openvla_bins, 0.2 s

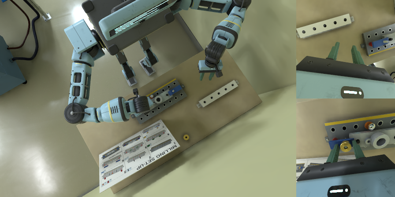R -27 58 1120, 2 14 99, 80 -60 7, 42. L 316 -113 1087, 2 52 85, -100 3 1, 39. Base. Camera 1199, -2 -13 -99

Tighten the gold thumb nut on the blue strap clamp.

128 128 128 127 115 44 96 128 128 128 128 128 128 90 128 128 128
